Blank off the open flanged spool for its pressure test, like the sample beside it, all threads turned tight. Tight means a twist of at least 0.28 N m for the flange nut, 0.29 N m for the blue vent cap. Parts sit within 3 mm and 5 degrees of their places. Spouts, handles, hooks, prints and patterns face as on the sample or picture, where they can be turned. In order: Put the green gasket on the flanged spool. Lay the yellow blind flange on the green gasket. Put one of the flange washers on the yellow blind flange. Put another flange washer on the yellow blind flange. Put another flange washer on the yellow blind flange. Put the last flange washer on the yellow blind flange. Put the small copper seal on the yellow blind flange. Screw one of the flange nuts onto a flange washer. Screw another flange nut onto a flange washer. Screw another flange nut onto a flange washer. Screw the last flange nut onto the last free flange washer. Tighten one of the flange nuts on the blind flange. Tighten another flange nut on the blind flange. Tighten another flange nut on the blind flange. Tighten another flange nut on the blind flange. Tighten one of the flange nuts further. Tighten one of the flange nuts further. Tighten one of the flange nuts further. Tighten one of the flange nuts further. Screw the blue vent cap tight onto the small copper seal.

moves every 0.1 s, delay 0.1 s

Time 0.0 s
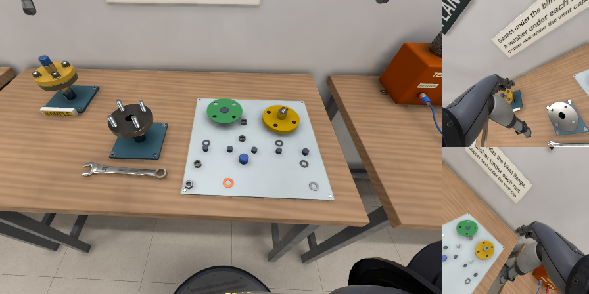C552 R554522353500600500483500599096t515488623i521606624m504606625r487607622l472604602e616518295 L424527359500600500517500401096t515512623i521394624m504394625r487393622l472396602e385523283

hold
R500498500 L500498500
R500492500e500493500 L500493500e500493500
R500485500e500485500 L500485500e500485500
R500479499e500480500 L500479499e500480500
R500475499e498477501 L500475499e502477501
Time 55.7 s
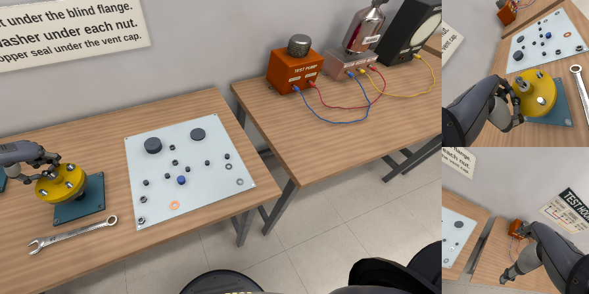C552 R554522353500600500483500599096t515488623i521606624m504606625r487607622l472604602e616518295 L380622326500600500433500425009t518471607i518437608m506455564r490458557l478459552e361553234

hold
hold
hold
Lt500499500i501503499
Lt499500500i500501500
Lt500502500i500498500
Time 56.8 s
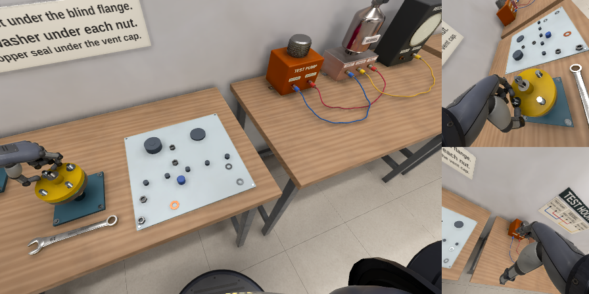C552 R554522353500600500483500599096t515488623i521606624m504606625r487607622l472604602e616518295 L380623326500600500433500425018t517476607i517430608m506456567r490459559l479460554e361553234

Lm500500505r500500502l501501503
Lr500500502l500500502
Lm500500502r500500502l500500502
L500499500r500500502
L500497500r500500502l500500502
L500494500r500500502
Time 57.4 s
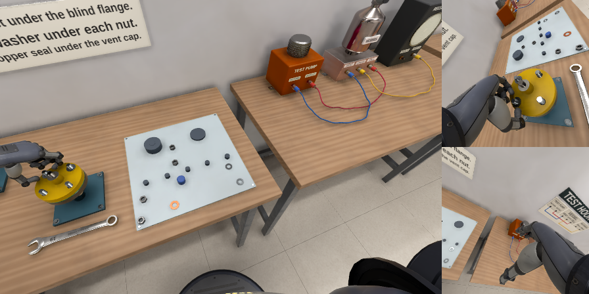C552 R554522353500600500483500599096t515488623i521606624m504606625r487607622l472604602e616518295 L380623326500600500433500425020t517477607i517429607m506456574r490459564l479461558e361553234

L504487502500501500500
L512476505500502500500
L524474511500504500500
L536481518500505500500
L544490521500505500500e502497528
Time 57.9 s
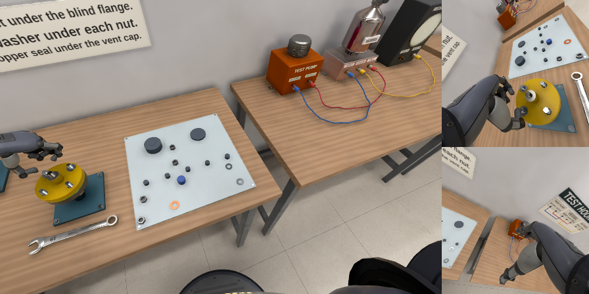C552 R554522353500600500483500599096t515488623i521606624m504606625r487607622l472604602e616518295 L385614329500600500431500428020t517477607i517429607m506456574r490459566l478461559e361552236

L546497522500505500500e504497531
L547502521500504500500e506500532
L548505519500504500500e508502534
L548507517500505500500e510501535
L548509515500505500500
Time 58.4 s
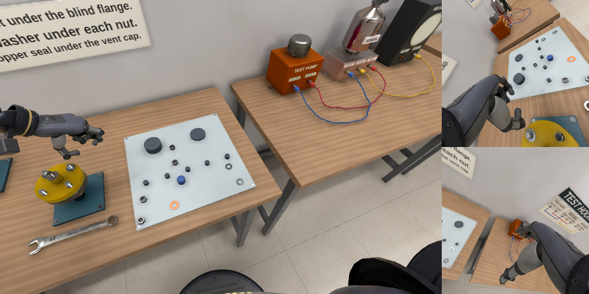C552 R554522353500600500483500599096t515488623i521606624m504606625r487607622l472604602e616518295 L411612340500600500425499434020t517477607i517429607m506456574r490459566l478461559e364552253

L548511515501505499500
L548512513501505499500
L548513512500505500500e517503533
L549513510500505500500e520503534
L549513509500505500500e523505534
